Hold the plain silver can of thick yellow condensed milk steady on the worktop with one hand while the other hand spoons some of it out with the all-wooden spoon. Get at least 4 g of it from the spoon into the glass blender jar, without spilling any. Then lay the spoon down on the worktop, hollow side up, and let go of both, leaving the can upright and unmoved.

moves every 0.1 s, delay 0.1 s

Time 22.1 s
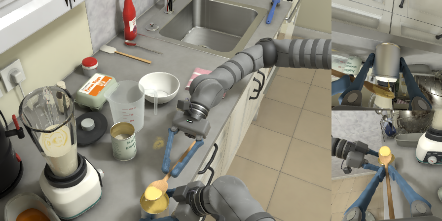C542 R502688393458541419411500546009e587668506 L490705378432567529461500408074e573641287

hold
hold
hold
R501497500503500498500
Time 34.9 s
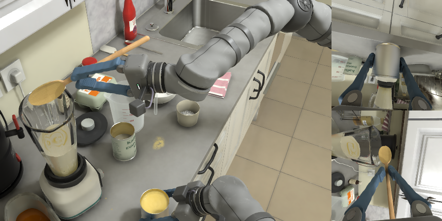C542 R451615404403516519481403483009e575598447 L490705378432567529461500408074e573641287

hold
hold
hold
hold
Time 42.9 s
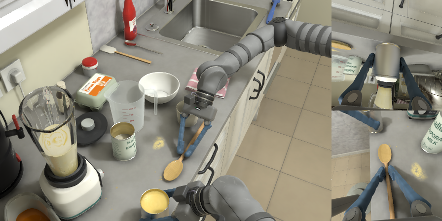C542 R514710430466571438412499547009e599656524 L490705378432567529461500408074e573641287

hold
hold
hold
hold
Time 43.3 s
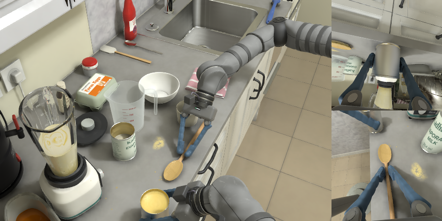C542 R514710430466571438412499547009e599656524 L490705378432567529461500408074e573641287

hold
hold
hold
hold
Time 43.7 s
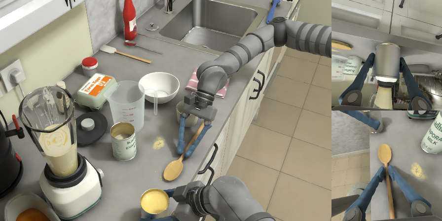C542 R514710430466571438412499547009e599656524 L490705378432567529461500408074e573641287

hold
hold
hold
hold
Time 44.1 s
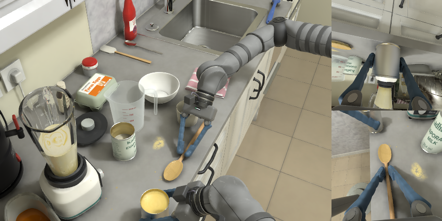C542 R514710430466571438412499547009e599656524 L490705378432567529461500408074e573641287

hold
hold
R501500499500500500523 L500500500500500500540
L500500500500500500540
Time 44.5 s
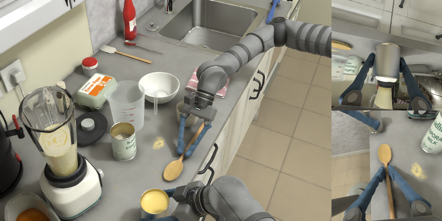C542 R514710430466571438412499547009e599656524 L490705378432567529461500408074e573641287

R501500499 L500500500500500500540
L500500500500500500540
R500497499 L501497500500500500540
R501493499 L502492499500500500515
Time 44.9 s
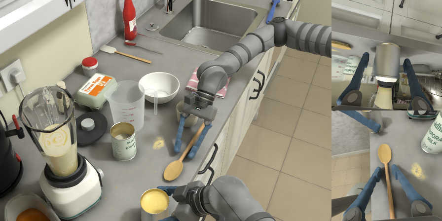C542 R514710430466571438412500547032e599656524 L490705378432567529461500408114e573641287

R500483499 L505483498
R500473500 L508473497
R501462502 L511463496
R502454504500500500513 L512455495
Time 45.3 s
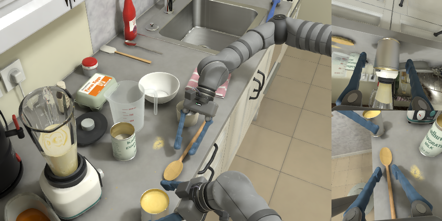C542 R514702429466571438412499547032e599652525 L493696377432567529461500408124e574636285

R505449510 L512450495
R508448514500500499524 L512447495
R510452518 L511450496
R510458518500500500528 L509455497
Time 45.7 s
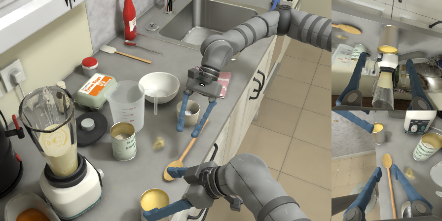C542 R517684434466571438412500548044e602644529 L497678375431567529461500408124e578626281

R508469514 L507467498
R505479510 L504477498
R503489505 L502488499
hold
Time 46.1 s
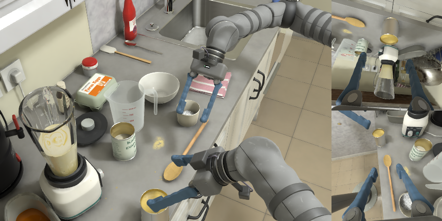C542 R519675438466571438412499548060e605641531 L499669374432567529461500408124e579621280

hold
hold
hold
hold
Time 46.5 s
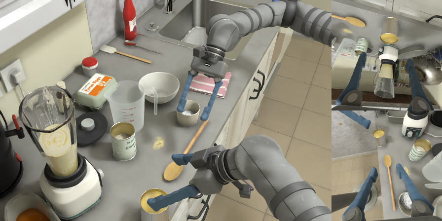C542 R519675438466571438412499548060e605640531 L499669374432567529461500408124e579621280

hold
hold
hold
hold
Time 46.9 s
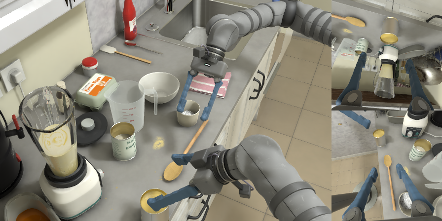C542 R519675438466571438412499548060e605640531 L499669374432567529461500408124e579621280

hold
hold
hold
hold
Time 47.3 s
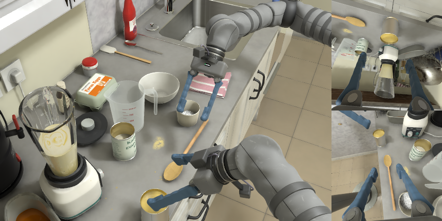C542 R519675438466571438412499548060e605640531 L499669374432567529461500408124e579621280

hold
hold
hold
hold
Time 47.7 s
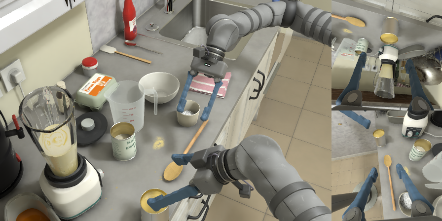C542 R519675438466571438412499548060e605640531 L499669374432567529461500408124e579621280

hold
hold
hold
hold
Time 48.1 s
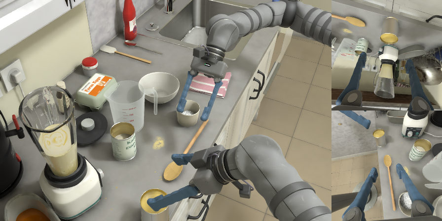C542 R519675438466571438412499548060e605640531 L499669374432567529461500408124e579621280

hold
hold
hold
hold
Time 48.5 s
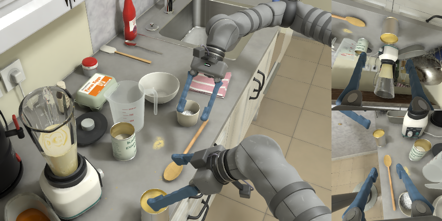C542 R519675438466571438412499548060e605640531 L499669374432567529461500408124e579621280

hold
hold
hold
hold
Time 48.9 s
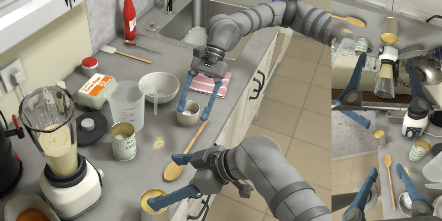C542 R519675438466571438412499548060e605640531 L499669374432567529461500408124e579621280

hold
hold
hold
hold
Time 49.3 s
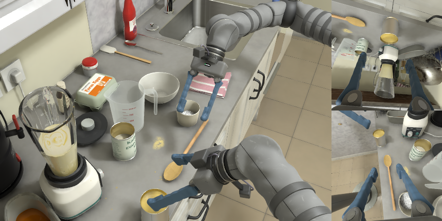C542 R519675438466571438412499548060e605640531 L499669374432567529461500408124e579621280

hold
hold
hold
hold
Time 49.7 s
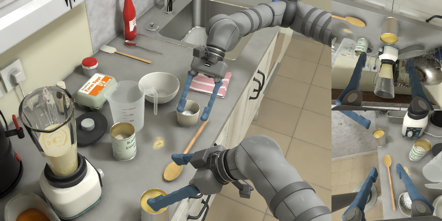C542 R519675438466571438412499548060e605640531 L499669374432567529461500408124e579621280

hold
hold
hold
hold
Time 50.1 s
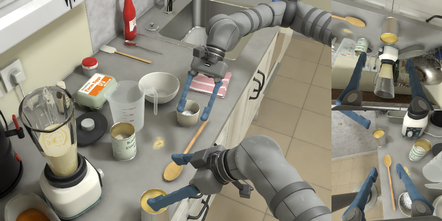C542 R519675438466571438412499548060e605640531 L499669374432567529461500408124e579621280

hold
hold
hold
hold
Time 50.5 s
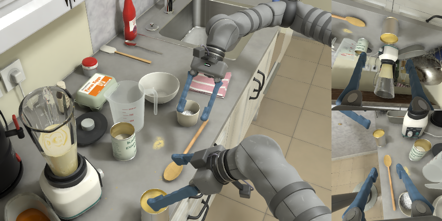C542 R519675438466571438412499548060e605640531 L499669374432567529461500408124e579621280

hold
hold
hold
hold
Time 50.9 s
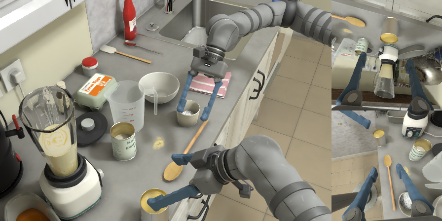C542 R519675438466571438412499548060e605640531 L499669374432567529461500408124e579621280

hold
hold
hold
hold
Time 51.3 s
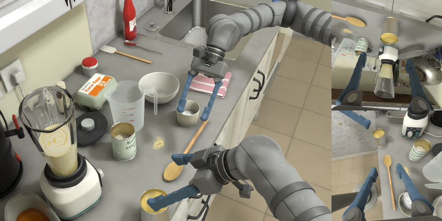C542 R519675438466571438412499548060e605640531 L499669374432567529461500408124e579621280

hold
hold
hold
hold
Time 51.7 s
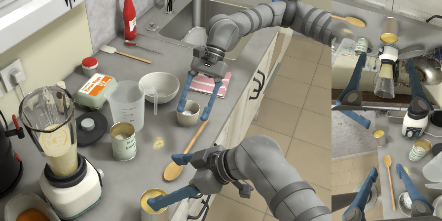C542 R519675438466571438412499548060e605640531 L499669374432567529461500408124e579621280

done
